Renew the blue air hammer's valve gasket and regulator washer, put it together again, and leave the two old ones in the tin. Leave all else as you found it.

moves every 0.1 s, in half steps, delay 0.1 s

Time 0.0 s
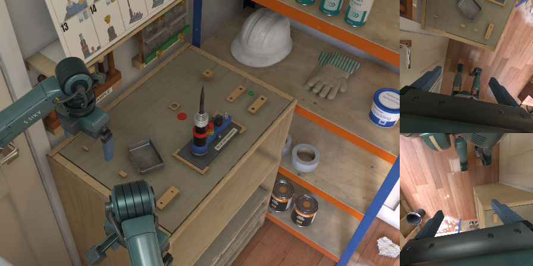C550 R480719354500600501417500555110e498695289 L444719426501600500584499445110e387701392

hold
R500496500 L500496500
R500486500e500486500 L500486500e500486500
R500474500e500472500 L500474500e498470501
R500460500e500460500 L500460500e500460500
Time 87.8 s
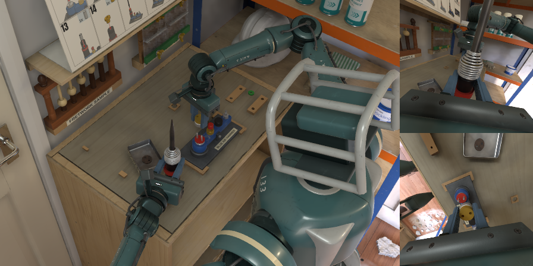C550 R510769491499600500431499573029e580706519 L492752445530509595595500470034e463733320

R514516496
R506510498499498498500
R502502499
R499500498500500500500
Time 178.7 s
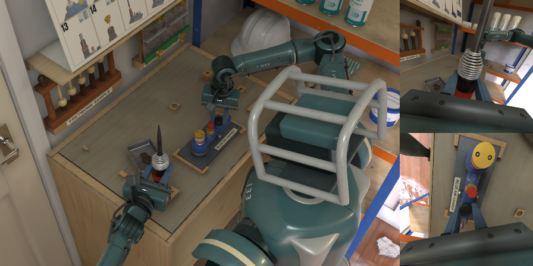C550 R525784508500600500405500530026e598717517 L485752440531509595595500469034e453733316

R502500499499620498500
R502500499499618498500
R502500499499618498500
R502500499499618498500e496494499
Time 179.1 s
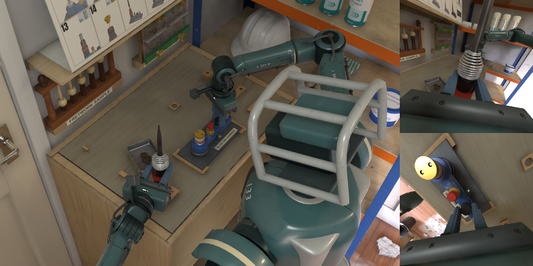C550 R525784508500600500460500592026e598716517 L485753440531509595595500469034e453733316

R502500499499620498500
R502500499501620498500
R502500499501618498500
R502500499501618498500e496492499
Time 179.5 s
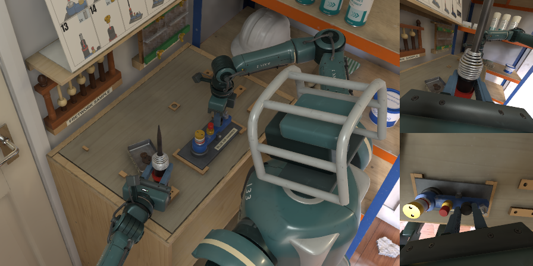C550 R525784508500600500543500590026e598716517 L485753440531509595595500469034e453733316

R502500499501618498500
R502500499501618498500
R502500499501618498500
R502500499501620498500
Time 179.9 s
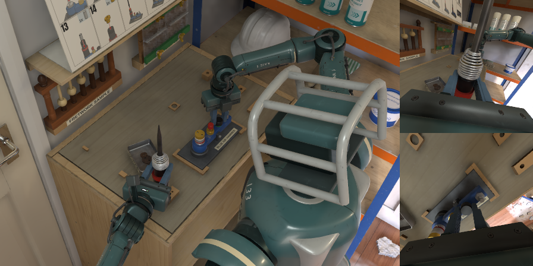C550 R525784508500600500592501538026e598715517 L485753440531509595595500469034e453733316

R502500499501620498500e496492499
R502500499499618498500
R502500499499618498500
R502500499499612498500
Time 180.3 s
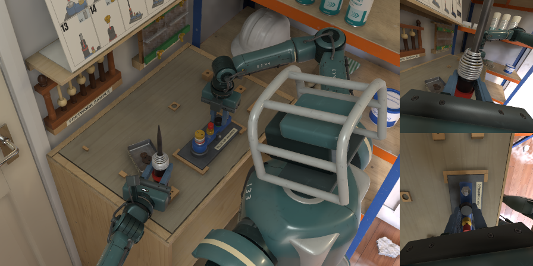C550 R525784508499600500585501447026e598714517 L485752440531509595595500469034e453733316

R502500499499572498500
R502500499499528498500
hold
hold
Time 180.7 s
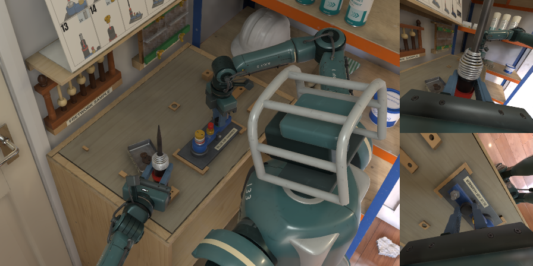C550 R525784508500600501546501411026e598715517 L485753440531509595595500469034e453733316

R502500499498478499510e496494499
R502500499498450499507
R500498500498418501500
R500498500501396502500
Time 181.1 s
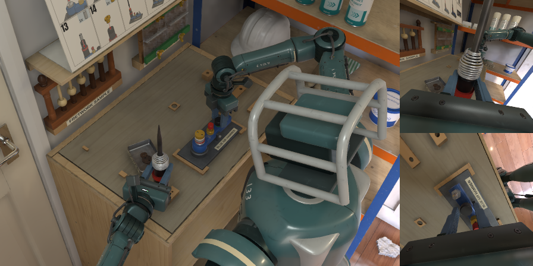C550 R525784508500600500560500420032e598714517 L485753440531509595595500469034e453733316

R500500500501384502500e500500500
R500500500500380500500
R500498500498380501500
R500500500498382501500
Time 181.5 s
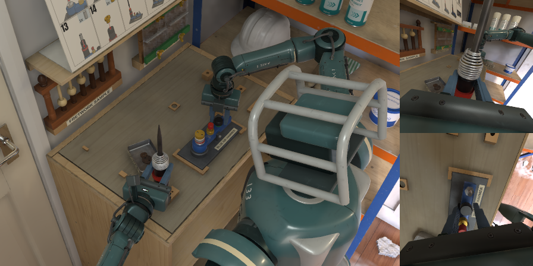C550 R525784508500600500597500476033e598714517 L485752440531509595595500469034e453733316

R500500500499382502500e502500499
R502500499501382502500
R501498498501382502500
R500498500498382501500
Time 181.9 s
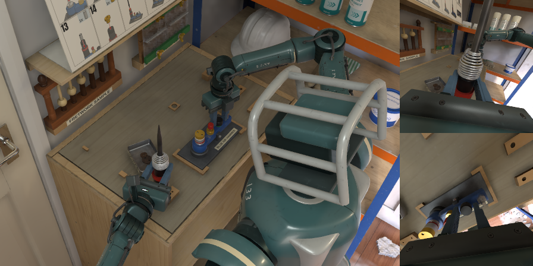C550 R525784508500600500582500557033e598715517 L485753440531509595595500469034e453733316

R500500500498382501500e498502501
R500500500500382500500
R499500498501380502500
R499500498499380502500e502498499
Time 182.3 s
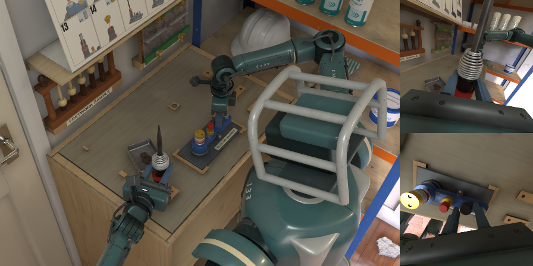C550 R525784508500600500502500600033e598716517 L485752440531509595595500469034e453733316

R502500499498382501500
R500498500500382500500
R500500500500382500500
R500500500499382502500
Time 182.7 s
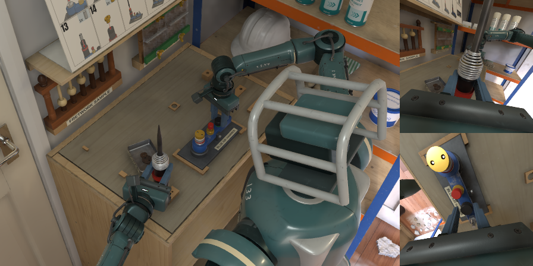C550 R525784508500600500426500567033e598716517 L485753440531509595595500469034e453733316

R502500499499382502500e502500499
R502500499498382501500
R500500500500380500500
R500500500500380500500
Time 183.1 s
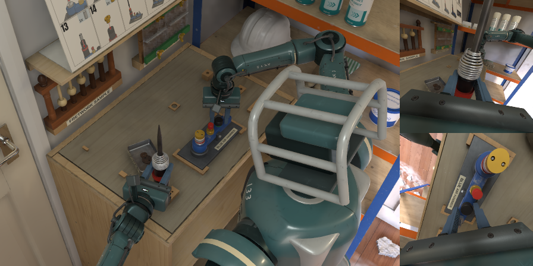C550 R525784508500600500401500489033e598717517 L485752440531509595595500469034e453733316

R502500499501382502500e502498499
R502498499498382501500
R500498500498382501500
R500500500498394501485
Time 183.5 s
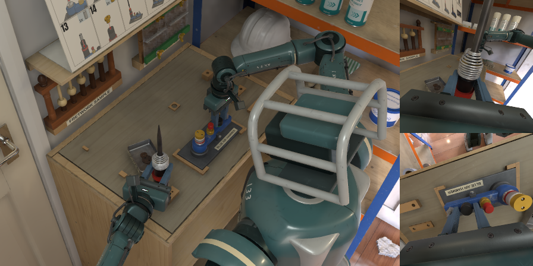C550 R525784508500600500443500418033e598717517 L485753440531509595595500469034e453733316

R500500500500452500500
R502500499502520499500e502492499
R500500500502574499500
R500500500502604499500
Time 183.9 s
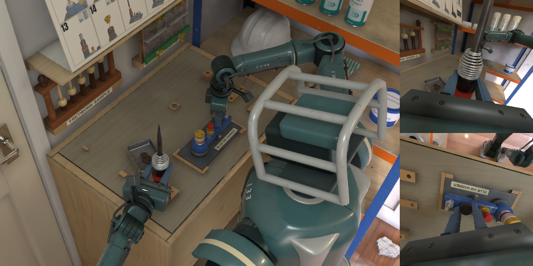C550 R525784508500600500481500402026e598718517 L485753440531509595595500469034e453733316

R500500500502616499500
R502500499502618499500e502494499
R502500499501620498500
R502500499501620498500
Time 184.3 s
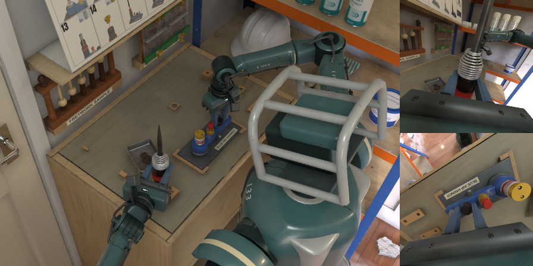C550 R525784508499600500414499449025e598717517 L485752440531509595595500469034e453733316

R502500499501618498500
R502500499499618498500e496496499
R502500499499618498500
R502500499501620498500
